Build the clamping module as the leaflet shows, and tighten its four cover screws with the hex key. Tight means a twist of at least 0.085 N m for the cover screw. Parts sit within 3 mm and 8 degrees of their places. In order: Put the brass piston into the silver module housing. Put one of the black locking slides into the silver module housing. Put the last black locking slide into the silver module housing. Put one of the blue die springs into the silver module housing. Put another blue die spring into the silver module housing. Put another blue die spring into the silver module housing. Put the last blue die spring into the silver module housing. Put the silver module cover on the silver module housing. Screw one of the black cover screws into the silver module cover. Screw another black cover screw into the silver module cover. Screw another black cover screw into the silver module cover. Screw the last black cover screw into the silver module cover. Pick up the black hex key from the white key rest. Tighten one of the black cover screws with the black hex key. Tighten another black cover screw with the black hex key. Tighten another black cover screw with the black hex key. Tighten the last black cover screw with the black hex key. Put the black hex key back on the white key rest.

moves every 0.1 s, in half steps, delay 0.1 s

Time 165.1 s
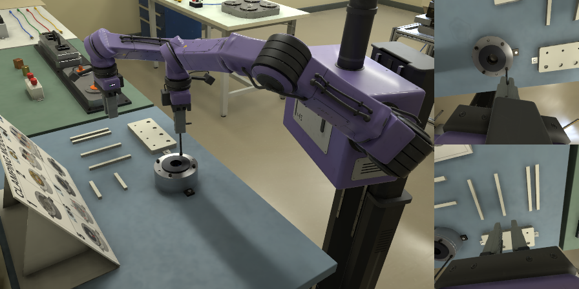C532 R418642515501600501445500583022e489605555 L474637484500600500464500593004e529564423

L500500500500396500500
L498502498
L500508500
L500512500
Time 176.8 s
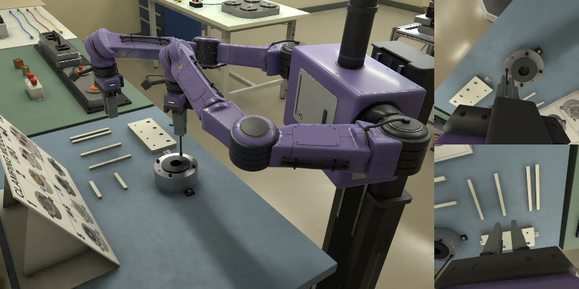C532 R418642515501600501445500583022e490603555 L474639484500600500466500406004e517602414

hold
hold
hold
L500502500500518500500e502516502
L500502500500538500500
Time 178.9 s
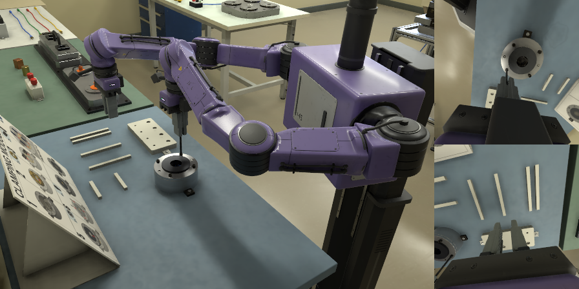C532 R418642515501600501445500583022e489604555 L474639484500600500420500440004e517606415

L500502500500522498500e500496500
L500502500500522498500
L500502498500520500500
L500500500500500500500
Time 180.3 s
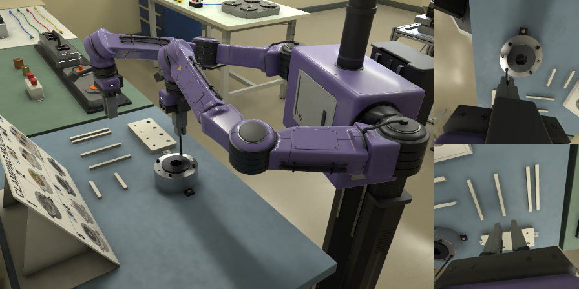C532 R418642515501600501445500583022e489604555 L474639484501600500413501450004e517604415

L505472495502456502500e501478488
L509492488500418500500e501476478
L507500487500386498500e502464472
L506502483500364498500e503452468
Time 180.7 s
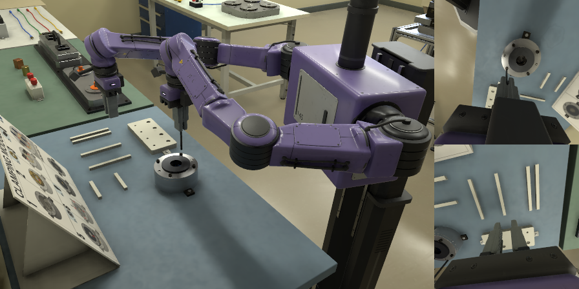C532 R419642515500600501445500583022e490604555 L475634483500600501425500434004e517601414

L510498484500356500500e505446470
L512498482498352500500e509446471
L512498484498352500500e512444476
L510498484500352498500e511446480
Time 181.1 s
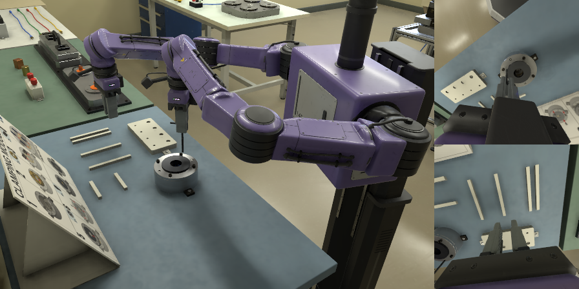C532 R418642515501600501445500583022e489604555 L476635481499600500495500400004e518593409

L510500484500354498500e514440483
L510498484500354498500e516442483
L510498484500354500500e519440488
L510496484500352500500e520440492
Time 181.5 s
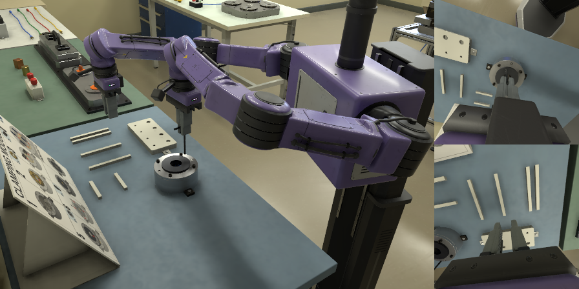C532 R418642515501600501445500583022e489604555 L478635478500600500572500430004e520583405

L510498484500352500500e524438495
L510498484500352498500e525438499
L510498482500354498500e526440502
L510498482500354498500e530440505
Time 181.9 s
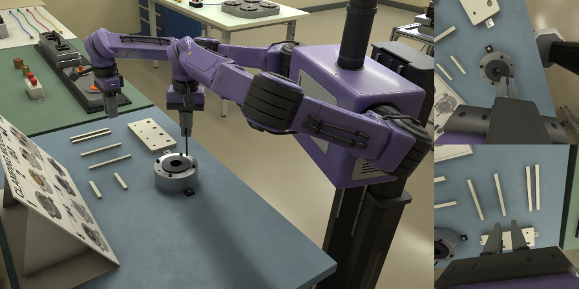C532 R418642515501600501445500583022e489604555 L479634475500600500600500508004e524573404

L510498482500354500500e531442509
L510498484500354500500e534442514
L510498484500354500500e537442519
L510498484500352500500e538444523
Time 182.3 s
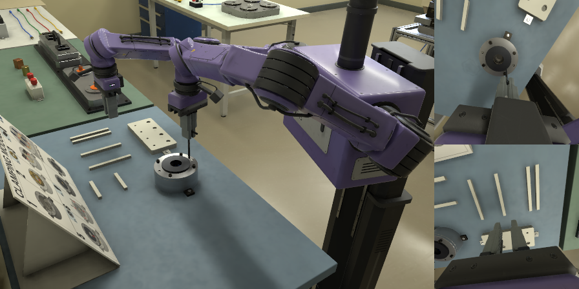C532 R418642515501600501445500583022e489604555 L481634473500600500561500579004e529563405

L510498484500352500500e539446527
L510498484500354498500e540448532
L508498483500358500500e541452534
L507498485500380500500
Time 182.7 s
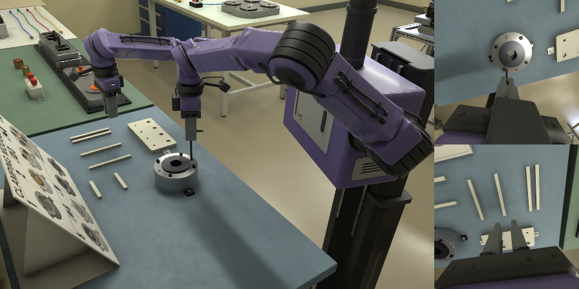C532 R418642515501600501445500583022e489604555 L483634470500600500481500598004e535554410

L505498489500408500500
L503498495500446500500
hold
L500500498500492500500
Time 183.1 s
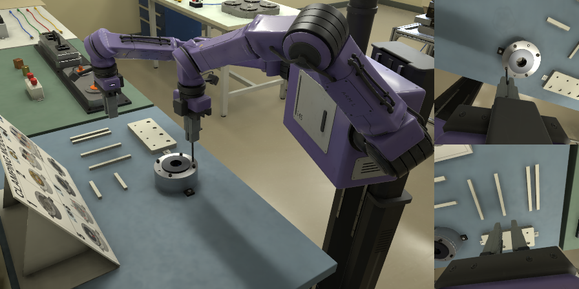C532 R418642515501600501445500583022e489604555 L484634468500600500429500570004e541548414

hold
hold
hold
L503502503500472500500
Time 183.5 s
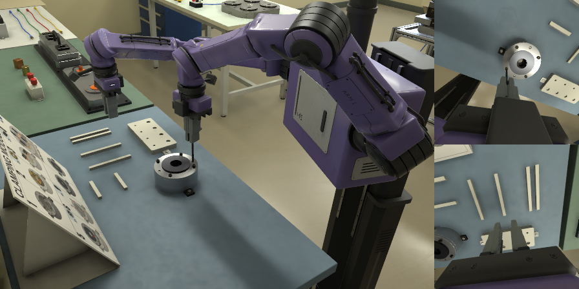C532 R418642515501600501445500583022e489604555 L484634468500600500426500568004e541548415

L505506505500442500500
L505510505500418500500e518486537
L503510503500416500500e519488535
L502510500500440500500e511494525
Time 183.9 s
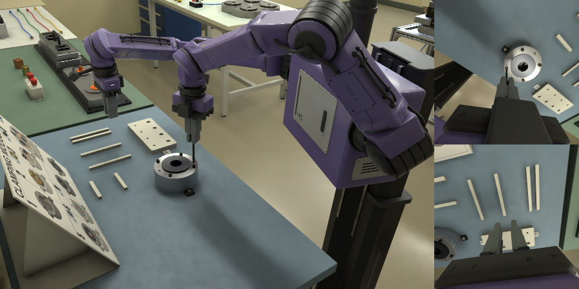C532 R418642515501600501445500583022e489604555 L484635469500600500409500542004e543547418

L500510500e505498515
L500514500500490500500e499502506
L500516500
hold
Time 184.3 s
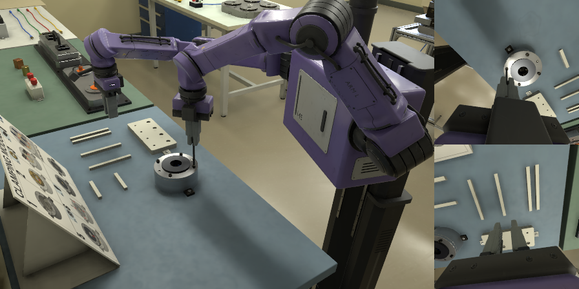C532 R418642515501600501445500583022e489603555 L484637469500600500403500523004e544546422

hold
hold
L502502500500548500500
L500502500500596500500
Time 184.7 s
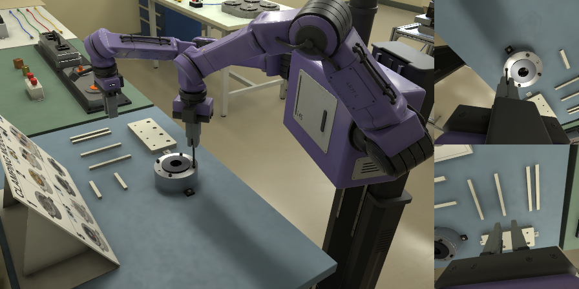C532 R418642515500600501445500583022e489603555 L484638469500600500403500523004e544546422

L500502500500636500500e462528440
L500502500500646498500
L500502500500650498500
L500502500500650498500e460548440
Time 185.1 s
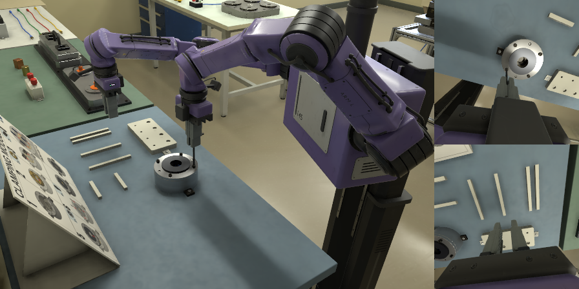C532 R418642515500600501445500583022e490603555 L484638469499600499434500575004e539549415

L500502500500650498500
L500502500500650498500
L500502500500650498500e464556453
L500502500500650498500
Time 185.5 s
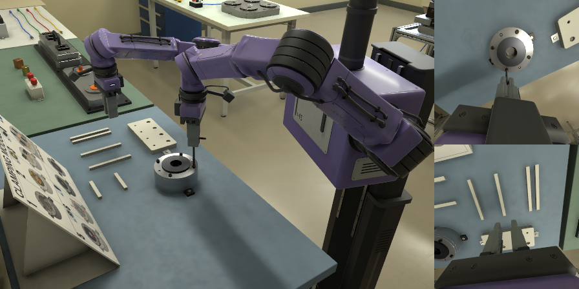C532 R418642515500600501445500583022e489604555 L484638469500600499524501597004e533557406

L500502500500650498500e467562458
L500502500500650498500
L500502500502650498500e471566467
L500502500502650500500
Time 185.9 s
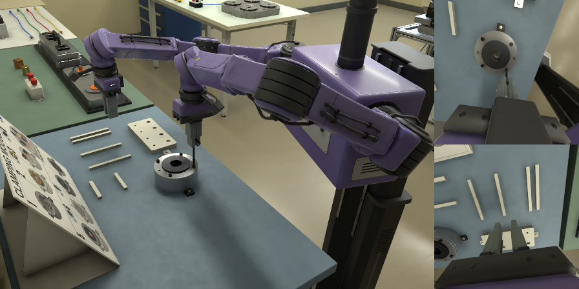C532 R418642515500600501445500583022e489604555 L484638469500600499589500545004e528566400

L502502500502648500500e475570474
L502502500502644500500
L500502500500618500500
L500502500500588498500
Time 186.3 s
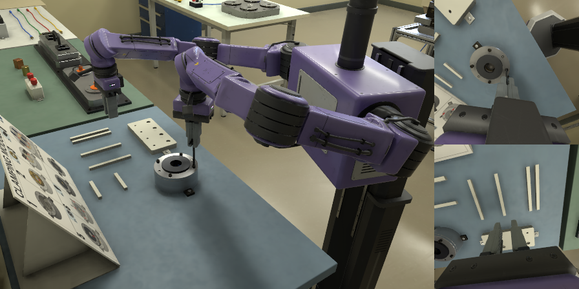C532 R418642515500600501445500583022e489604555 L484638469500600499596500473004e524576395

L500502500500562500500e491532494
L502502500502552500500
L502502500502550500500
L500502500502550498500
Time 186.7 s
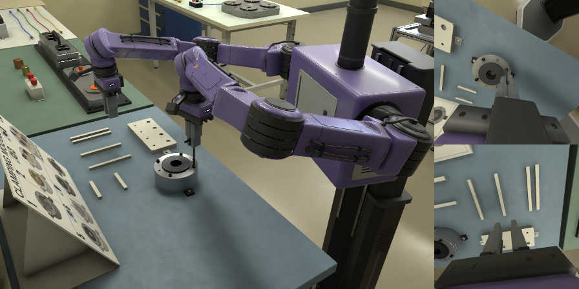C532 R418642515500600501445500583022e489604555 L484638469499600499572500431004e523582394

L500502500500550498500
L500502500500548498500
L502502500500548500500e494526499
L502502500500548500500
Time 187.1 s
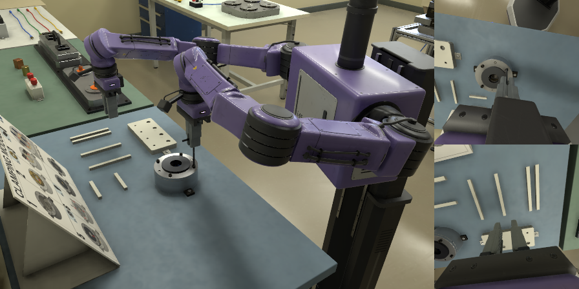C532 R418642515501600501445500583022e489604555 L484638469500600500549500413004e522585394

L502502500500550500500
L502502500500556500500
L502502500500582500500e494538499
L502502500500612500500
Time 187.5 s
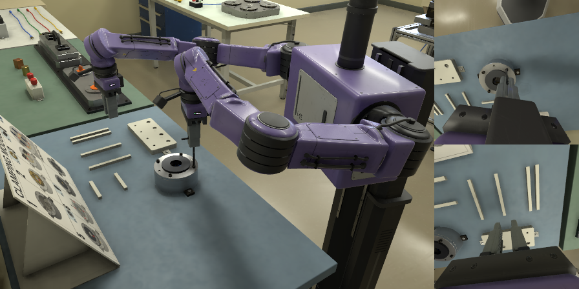C532 R418642515501600501445500583022e489603555 L484638469500600500521500402004e521589393

L500502500500636498500e493564503
L500502500500646498500
L500502500500650498500e494568509
L500500500500642500500
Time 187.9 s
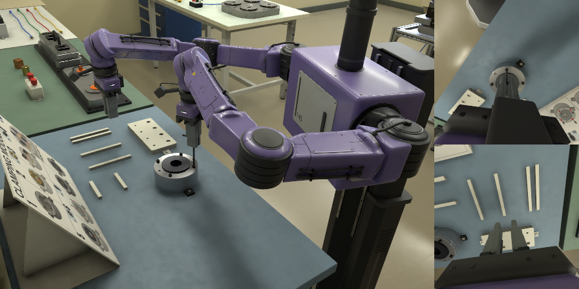C532 R418642515500600501445500583022e489604555 L484638469500600500449500414004e520597394

L500494500502602500500
L502488500502548500500
L502488500502470500500e498484498
L502490500500406500500e501458494
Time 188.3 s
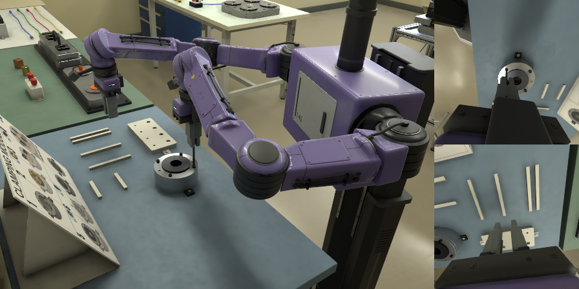C532 R418642515501600501445500583022e489604555 L484637469500600500412500452004e519604395

L502496500500364500500e504442491
L500500500500348500500
L500500500500346500500e507438495
L500498500500346500500
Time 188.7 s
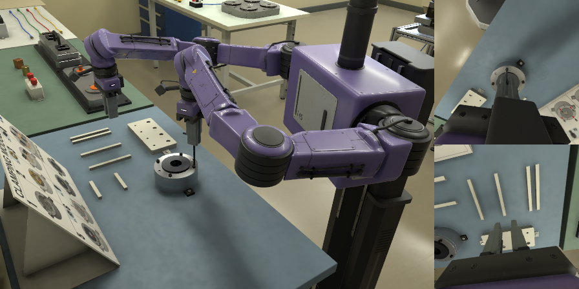C532 R418642515501600501445500583022e490604555 L485637469500600500467500406004e520596394

L500498500500346498500e513436499
L500498500500350500500
L500498500500378500500e512450503
L500498500500410500500
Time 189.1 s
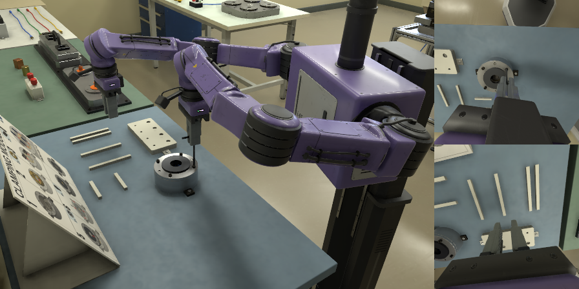C532 R418642515501600501445500583022e489604555 L484637469500600500551500414004e522585394

L500500500500436500500
L500500500500446500500
L500500500500448500500
L500498500500444500500e507480504
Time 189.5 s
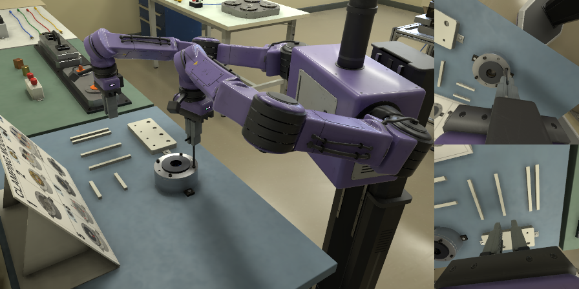C532 R418642515501600501445500583022e489603555 L484637469500600500581500441004e523579395

L500498500500416500500
L500500500500384500500e516458512
L500498500500358500500
L500498500500348500500e524440522
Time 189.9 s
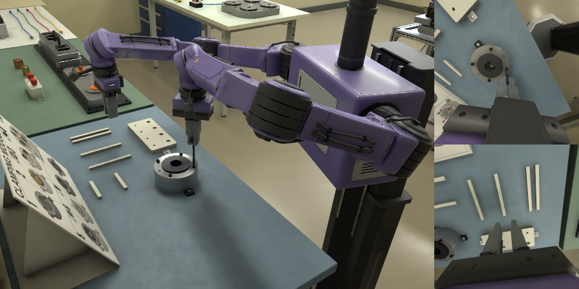C532 R418642515501600501445500583022e489604555 L484637469500600500599500488004e525574396

L500498500500346500500
L498500500500346500500e528442531
L498500500500346500500
L500500500500346500500e532446538
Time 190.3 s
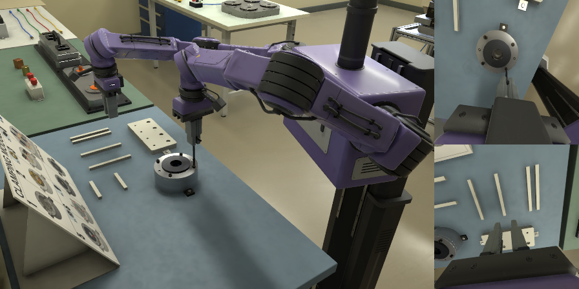C532 R418642515501600501445500583022e489604555 L484637469500600500573500569004e529564400

L500498498500346500500
L500498498500346500500e535450545
L500498498500344500500
L500498500500344500500e537458554
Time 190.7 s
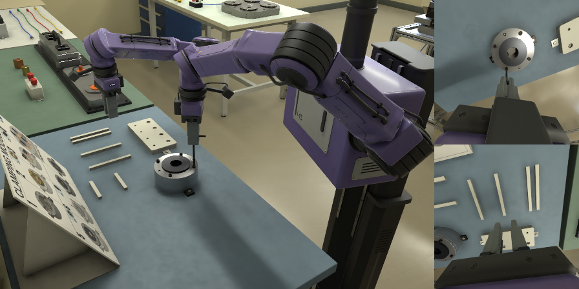C532 R418642515501600501445500583022e489604555 L484637469500600500493500600004e535555408

L500500500500344500500
L500500498500354500500
L500500498500398500500
L500502498
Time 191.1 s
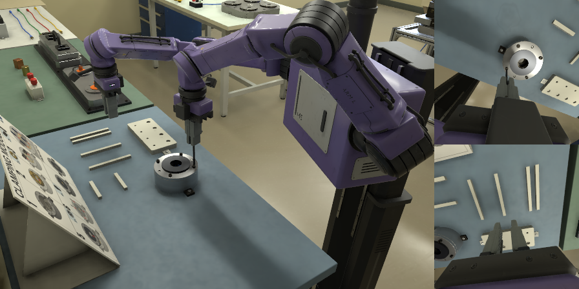C532 R418642515501600501445500583022e489604555 L484637469500600500419500558004e541548417

L500508500
L500512500
L500512500
hold
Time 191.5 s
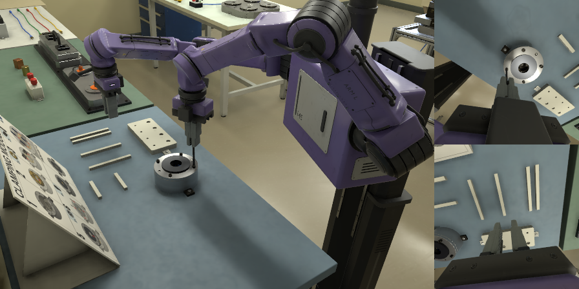C532 R418642515501600501445500583022e489604555 L484638469500600500411500547004e543547420

hold
L502502500
hold
hold
L502502500500550500500e484512472
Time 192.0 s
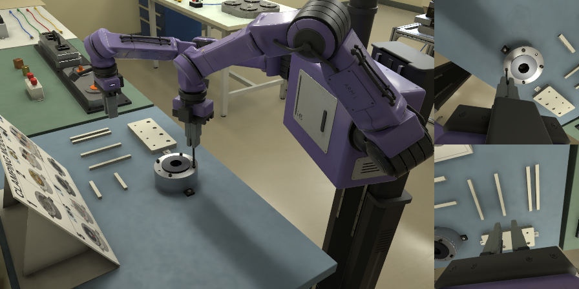C532 R418642515501600501445500583022e489604555 L484638469500600500412500547004e543547421

L500502500500598500500
L500502500500640500500
L500502500500652498500e457542437
L500502500500656498500
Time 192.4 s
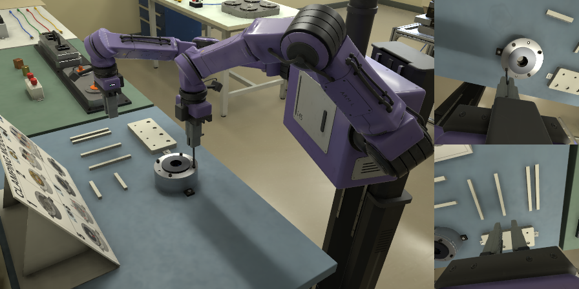C532 R418642515500600501445500583022e490604555 L484638469499600499438500579004e540549416

L500502500500656498500
L500502500500656498500e461556446
L500502500500654498500
L500502500500654498500e464564453
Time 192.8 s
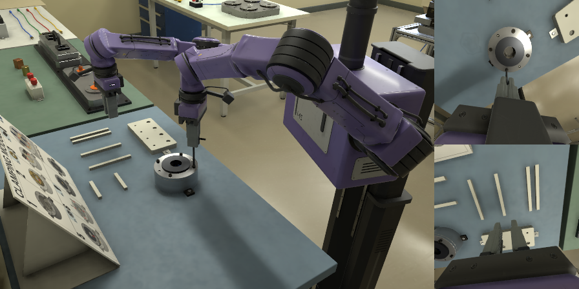C532 R418642515500600501445500583022e489604555 L484638469500600499522501598004e533557406

L500502500502654498500
L502502500502656498500e467566464
L502502500502650500500
L502502500500622500500
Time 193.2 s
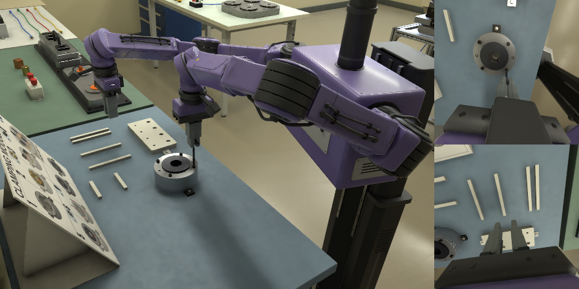C532 R418642515500600501445500583022e489604555 L484638469500600500589500545004e528567399

L500502500500590500500e485540484
L500502500500566500500
L500502500502556500500
L500502500502552500500
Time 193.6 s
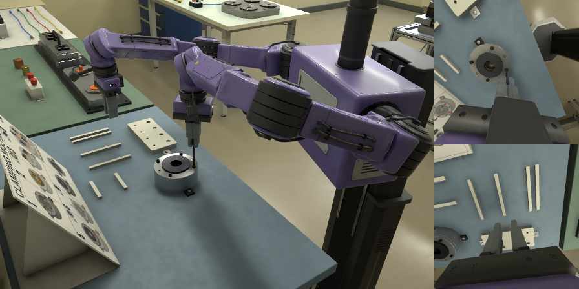C532 R418642515500600501445500583022e489604555 L484638469500600499598500482004e525574396

L500502500502550500500
L500502500500550500500e491526494
L500502500500552500500
L500502500500552500500
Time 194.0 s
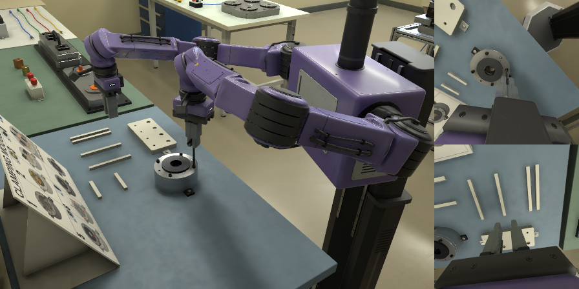C532 R418642515500600501445500583022e489604555 L484638469500600500589500454004e524577395

L500502500500552500500
L500502500500550500500
L500502500500556500500e493530494
L500502500500584498500
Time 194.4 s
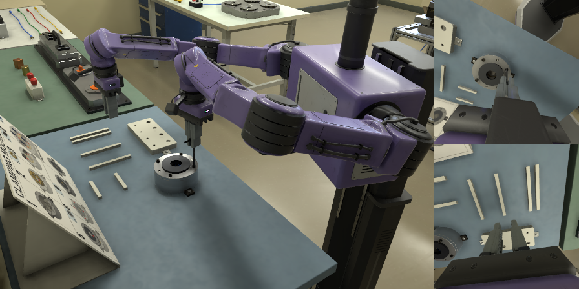C532 R418642515500600501445500583022e489603555 L484638469500600499571500430004e523580394

L500502500502616498500e487560493
L500502498502642498500
L502502498502646500500e489568495
L502502500502622500500
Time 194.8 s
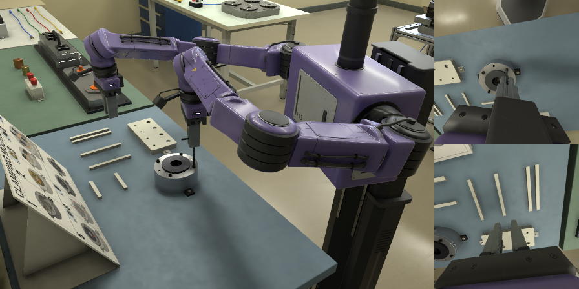C532 R418642515501600501445500583022e489604555 L484638469500600500515500401004e521588394

L500502500500590500500
L500502500500566500500
L500502500500556500500
L500502500500552500500e497526503
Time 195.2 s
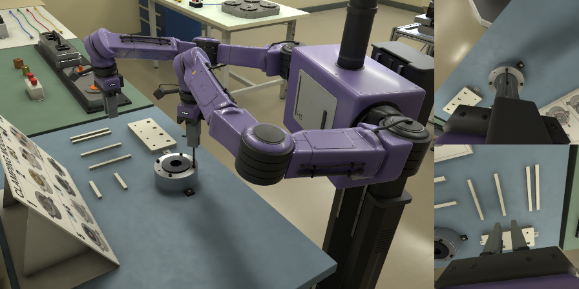C532 R418642515500600501445500583022e489604555 L484638469500600500466500406004e520595394

L500502500500556500500
L500502500500584500500e497542505
L500500500502608500500
L500494500502592500500
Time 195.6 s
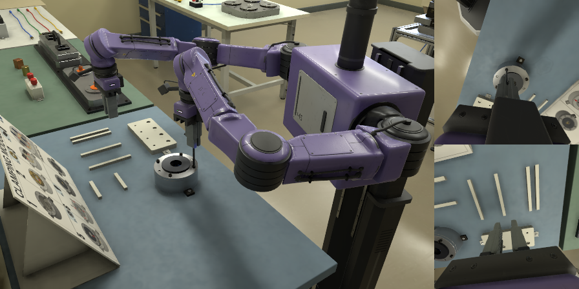C532 R418642515500600501445500583022e489604555 L484638469500600499431499428004e520599394

L500488500502546500500
L502488500500470500500e500484500
L502490500500408500500e501462496
L502496500500366500500e504448493
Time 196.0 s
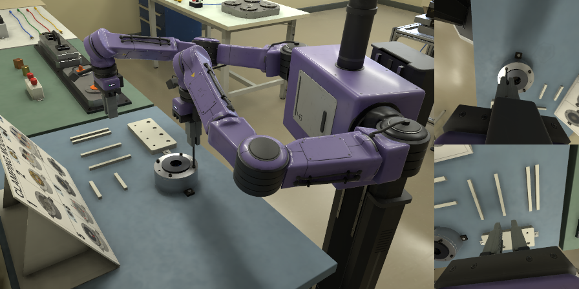C532 R418642515501600501445500583022e489604555 L484637469500600500418500443004e520602395

L500498500500350500500
L500500500500346500500e510432494
L500498500500350500500
L500498500500378500500e511448498
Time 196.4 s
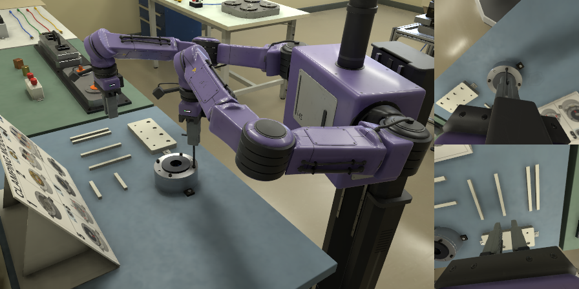C532 R418642515501600501445500583022e490603555 L484637469500600500477500403004e520592394

L500498500500410500500
L500500500500436500500
L500498500500446500500
L500500500500448500500e506478501
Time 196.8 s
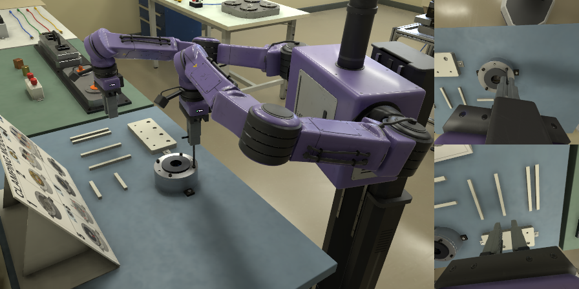C532 R418642515501600501445500583022e489604555 L484637469500600500540500409004e522585394

L500498500500448500500
L500500500500448500500
L500500500500450500500e506482501
L500500500500450500500
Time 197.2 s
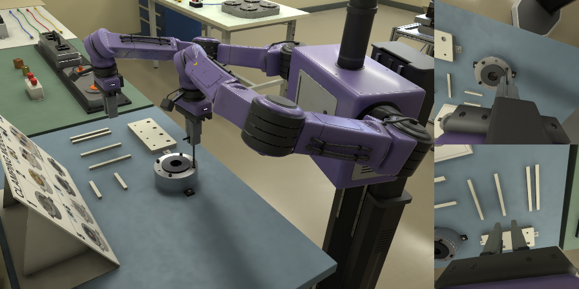C532 R418642515501600501445500583022e489604555 L484637469500600500563500422004e523581394

L500500500500450500500
L500500500500448500500
L500498500500444500500e507478504
L502498500500416500500
